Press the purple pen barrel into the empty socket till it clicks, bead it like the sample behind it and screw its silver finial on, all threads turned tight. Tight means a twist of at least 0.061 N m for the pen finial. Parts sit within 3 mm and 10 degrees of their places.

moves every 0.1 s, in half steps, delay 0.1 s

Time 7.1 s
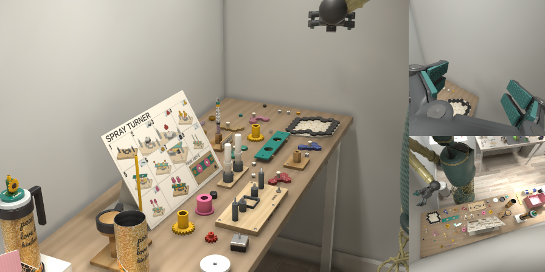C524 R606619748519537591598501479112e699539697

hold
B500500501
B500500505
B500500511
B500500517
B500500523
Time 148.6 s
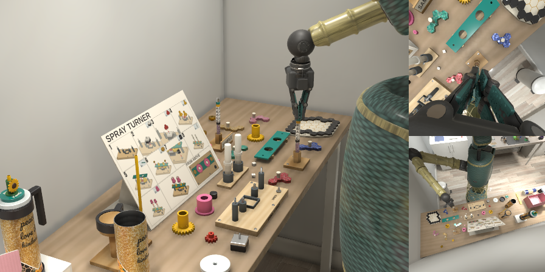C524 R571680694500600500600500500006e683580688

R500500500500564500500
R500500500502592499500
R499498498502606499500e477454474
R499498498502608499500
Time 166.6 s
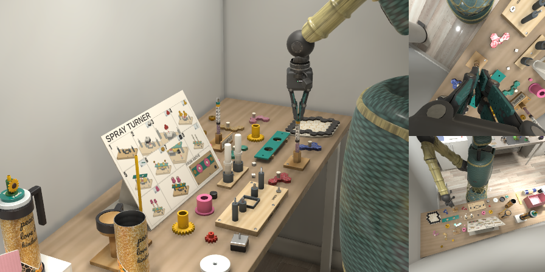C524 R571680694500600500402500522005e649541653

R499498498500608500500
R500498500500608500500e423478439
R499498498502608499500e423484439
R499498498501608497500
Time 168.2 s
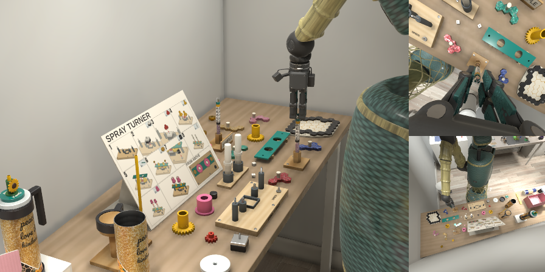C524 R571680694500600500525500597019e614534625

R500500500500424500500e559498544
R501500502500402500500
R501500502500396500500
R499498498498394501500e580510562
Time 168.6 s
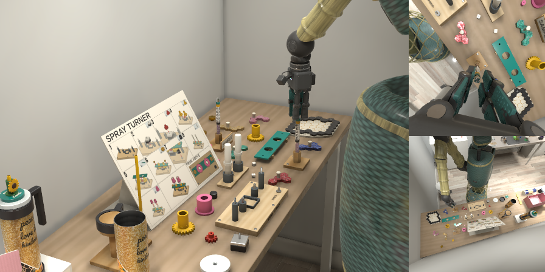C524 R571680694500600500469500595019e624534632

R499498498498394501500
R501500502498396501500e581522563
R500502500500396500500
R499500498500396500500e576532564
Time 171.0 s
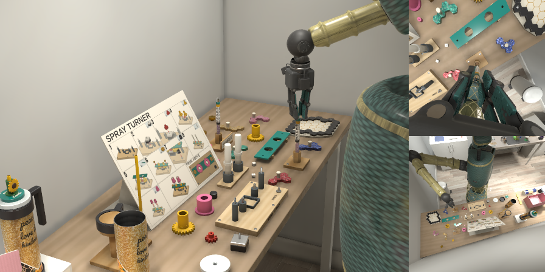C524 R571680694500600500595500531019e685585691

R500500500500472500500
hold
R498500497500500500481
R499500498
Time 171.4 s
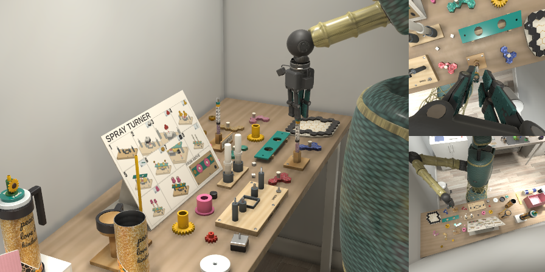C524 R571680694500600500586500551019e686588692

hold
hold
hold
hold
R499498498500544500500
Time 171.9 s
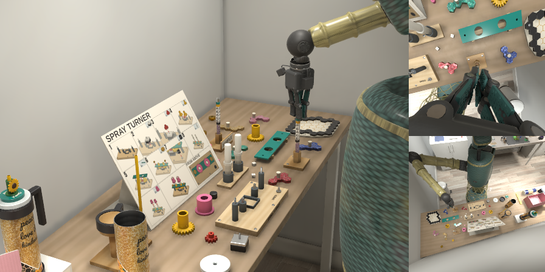C524 R571680694500600500586500551006e686588692

R499498498500590500500e492472486
R499498498502608499500
R499498498502608499500e487464482
R500498500500608500500
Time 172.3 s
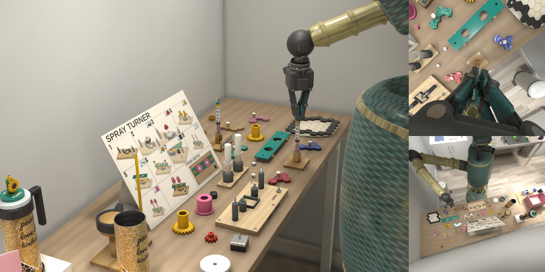C524 R571680694500600500600500501006e684583690

R500498500500604500500
R500498500500580500500e487470482
R499498498502552499500
R499498498502538499500
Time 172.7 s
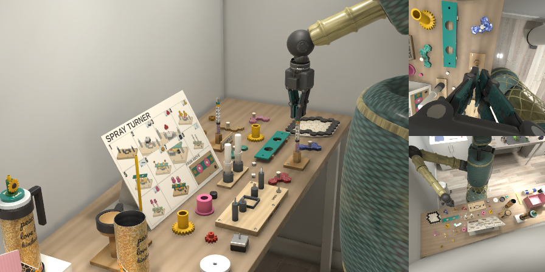C524 R571680694500600500576500435006e681575685

R500498500500536500500
R500498500500536500500e496488493
R500498500500540500500
R499498498502566499500e484472482
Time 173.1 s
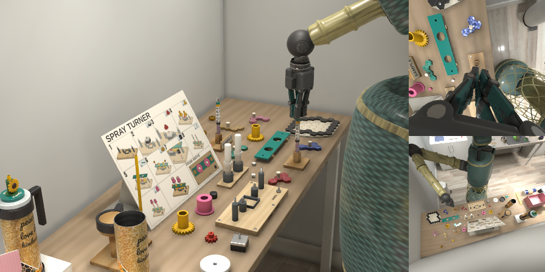C524 R571680694500600500554500416006e679572683

R499498498502592499500
R499498498502604499500
R499498498500608500500e463446459
R501498497500610500500e461448458
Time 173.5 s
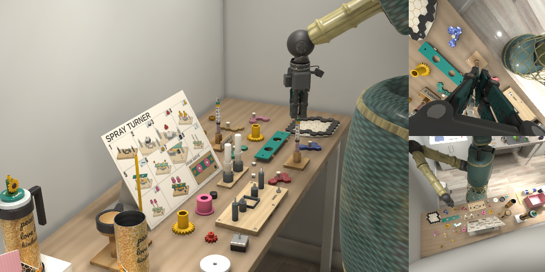C524 R571680694500600500496500400006e674564678

R502498499500604500500
R500498500502578499500e465462465
R499498498501552497500
R500498500500538500500
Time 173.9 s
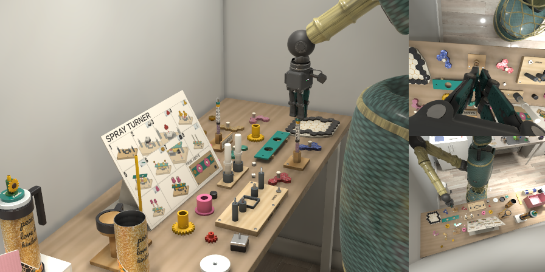C524 R571680694500600500431500427005e666554669

R500498500500536500500
R500498500500536500500
R499498498500540500500
R499498498500564500500e463472466
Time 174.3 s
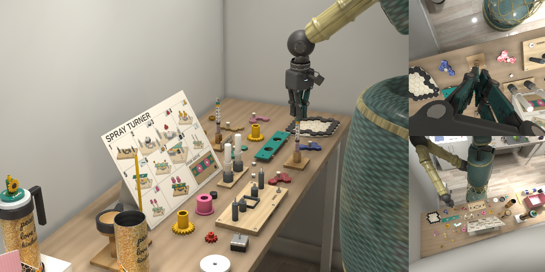C524 R571680694500600500414500450005e662550665

R499498498500592500500e448462452
R499498498501606497500
R499498498501608497500e429462438
R499498498500608500500
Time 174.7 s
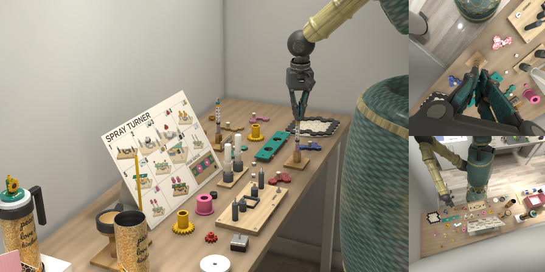C524 R571680694500600500400500509005e651542655

R502498499500604500500
R500498500500578500500e444480454
R499498498502552499500
R499498498500538500500
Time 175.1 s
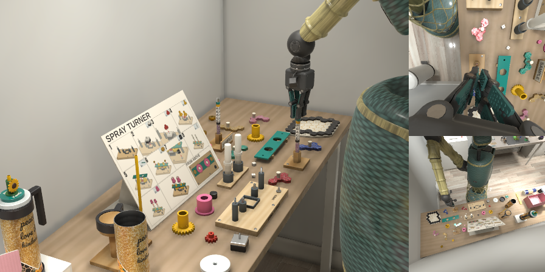C524 R571680694500600500431500572005e637536643

R500498500500536500500e481496484
R500498500500536500500
R499498498500540500500
R499498498500564500500
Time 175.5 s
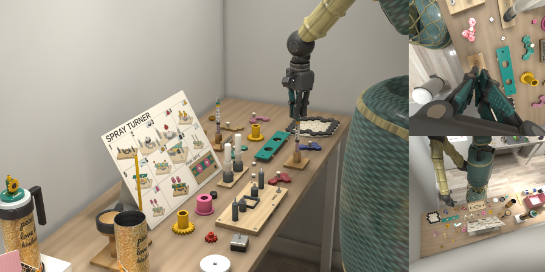C524 R571680694500600500454500589005e632535638

R499498498501592497500e431494448
R499498498501606497500
R499498498500600500500
R499498498500562500500
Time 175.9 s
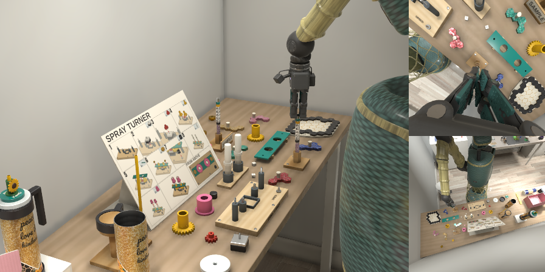C524 R571680694500600500514500599005e619534628

R499498498500522500500
hold
R502498499
R500498500499500498513
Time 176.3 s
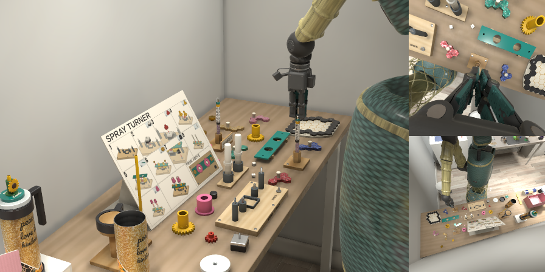C524 R571680694500600500542500591005e612534623

hold
R499498498
R501498497500498500500
hold
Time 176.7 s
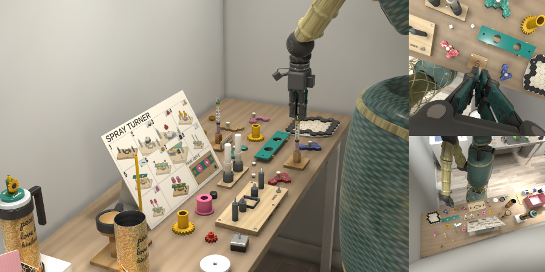C524 R571680694500600500542500591005e612534623

hold
hold
hold
R500500500500494500500
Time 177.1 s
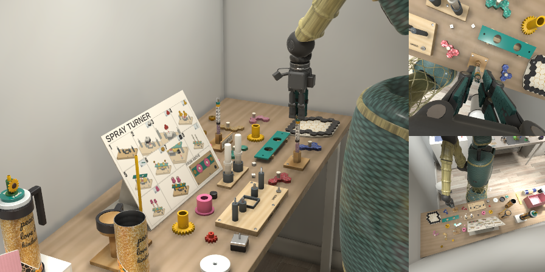C524 R571680694500600500541500591019e612534623

R500500500500458500500e534496526
R500500500500418500500
R503500501498398501500
R501500502498394501500e581506561
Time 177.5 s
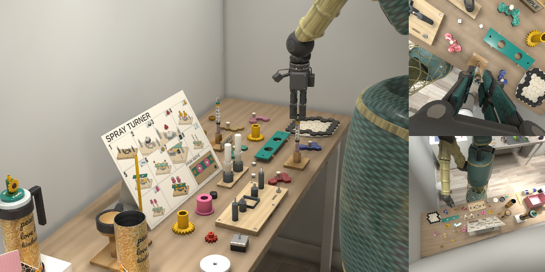C524 R571680694500600500511500599019e619534628

R500498500500394500500e582510562
R500498500500396500500
R500500500500396500500e575520562
R500500500498396501500
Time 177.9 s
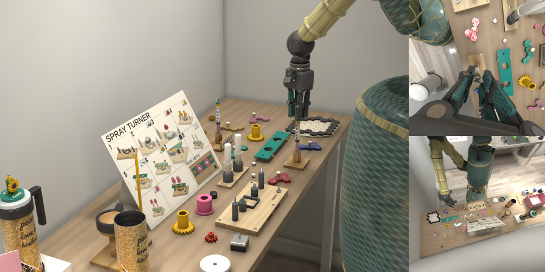C524 R571680694500600500437500578019e635536641

R500500500498396501500
R500500500500396500500e571536562
R499500498500396500500
R500500500499394498500
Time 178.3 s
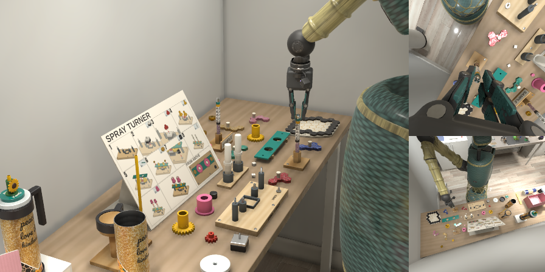C524 R571680694500600500401500511019e651542655

R500500500497396499500e561548559
R499500498498396501500
R500500500498396501500e557554555
R500500500500394500500
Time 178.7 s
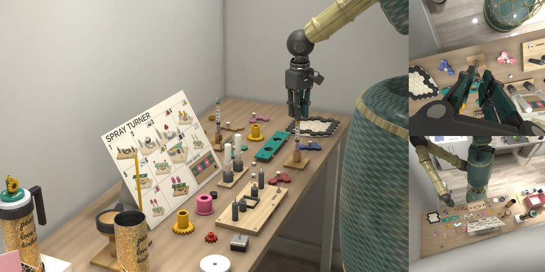C524 R571680694500600500422500438019e664552667

R498500501500394500500e545556547
R499500498500396500500
R500500500498396501500e537554541
R499500498497394499500
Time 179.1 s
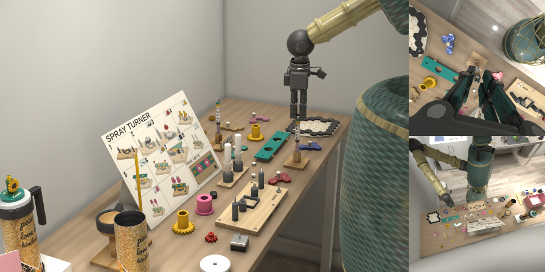C524 R571680694500600500489500401019e674563677

R499502498499394498500e528550535
R499500498500396500500
R500498500498396501500e526546527
R500498500498396501500
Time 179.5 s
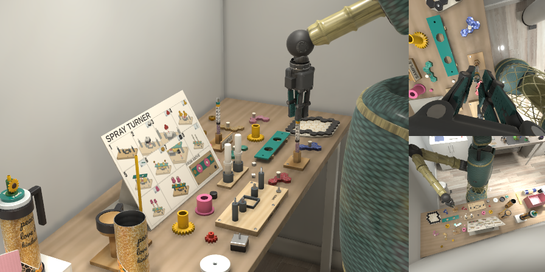C524 R571680694500600500563500422019e680574684

R499502498500394500500e517542525
R499500498500394500500
R499500498499394498500e512540521
R500500500497402499500
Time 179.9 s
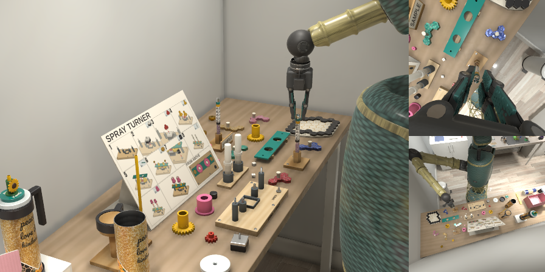C524 R571680694500600500599500489019e684582689

R498502501498438501500
hold
hold
R499498498500500500481
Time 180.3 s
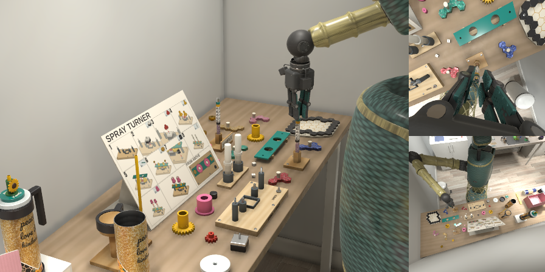C524 R571680694500600500593500536019e685588692

hold
hold
hold
hold
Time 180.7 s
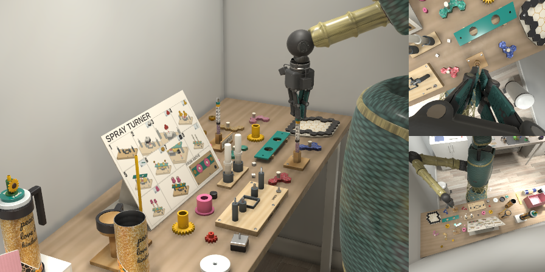C524 R571680694500600500593500536006e685587692

hold
R499498498502544499500
R499498498502590499500e490470487
R499498498502606499500
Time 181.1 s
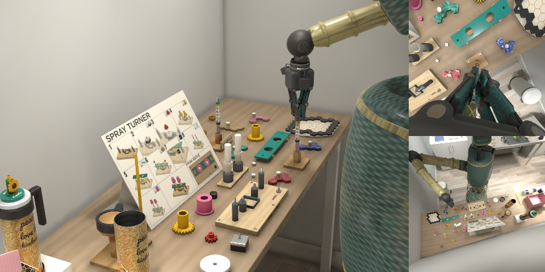C524 R571680694500600500599500514006e685586691

R500498500500606500500
R500498500500608500500e487462478
R499498498502608499500
R499498498502608499500e480458475
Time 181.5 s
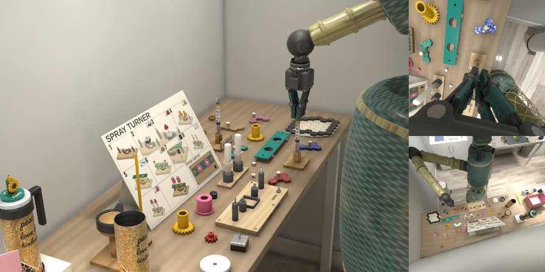C524 R571680694500600500579500439006e682578687

R499498498502606499500
R502498499500606500500e477454470
R502498499500606500500
R500498500502608499500e467450464
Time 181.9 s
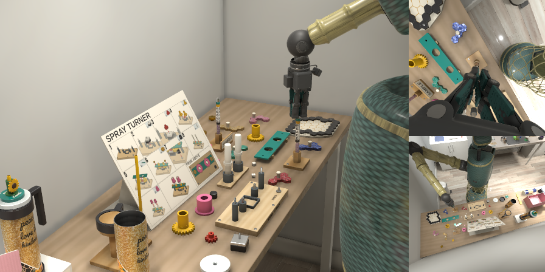C524 R571680694500600500512500401005e677568681

R499498498502602499500
R499498498502578499500
R500498500500552500500e480476479
R500498500500538500500
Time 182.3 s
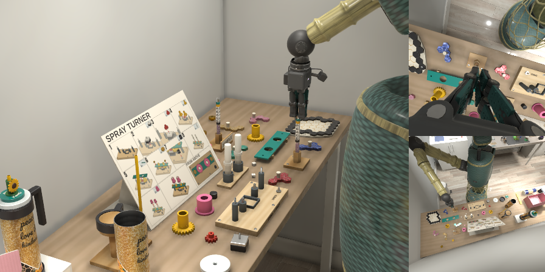C524 R571680694500600500449500414005e670558673

R500498500500534500500
R499498498500536500500
R499498498502536499500e482484485
R499498498500534500500
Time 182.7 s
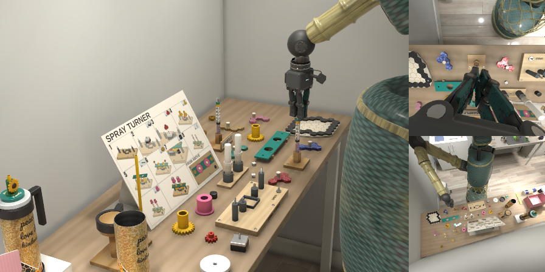C524 R571680694500600500428500431005e667554670

R500498500500534500500
R500498500500536500500
R499498498499536498500
R499500498500494500500
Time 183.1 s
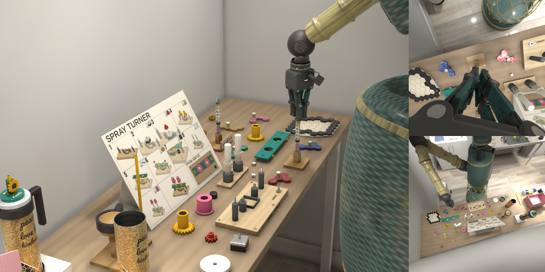C524 R571680694500600500412500452005e663551666

hold
hold
R500500500500500500500
hold
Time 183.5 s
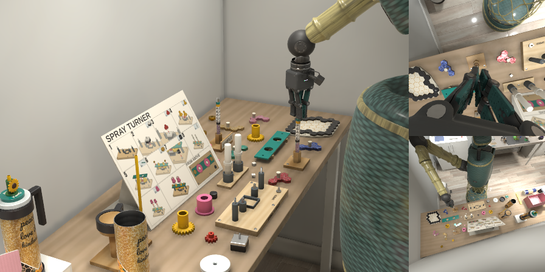C524 R571680694499600500415499447005e663551666

hold
R500500500500520500500e493494492
R497500499500546500500
R496500498500542500500
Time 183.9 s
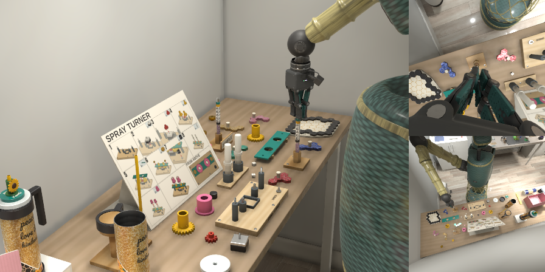C524 R571680694499600500410499456005e663550666

hold
R500498500500504500500
hold
hold
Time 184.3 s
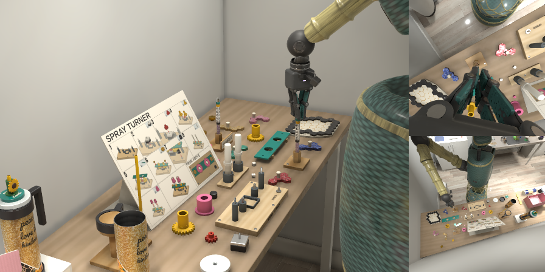C524 R571680694499600500405499469005e659548663

R499500498502518499500
R499500498500544500500e475480478
R499500498500544500500
R499498498500522500500
